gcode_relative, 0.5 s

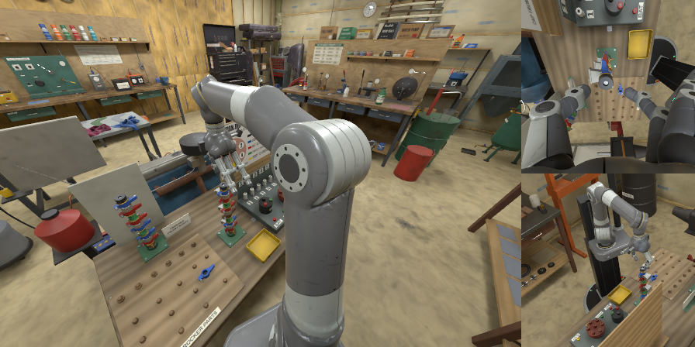R 558 35 375, 0 0 -100, -95 -30 0, 59, tips 0 -43 176, 30 122 159, 0 39 178, -30 122 159. Camera 20 122 770, 73 -33 -60, -41 -91 0

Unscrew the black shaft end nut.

G91 G1 X1.6 Y4.7 Z0.1 A0.2 B-0.1 C-3.3 S59.3
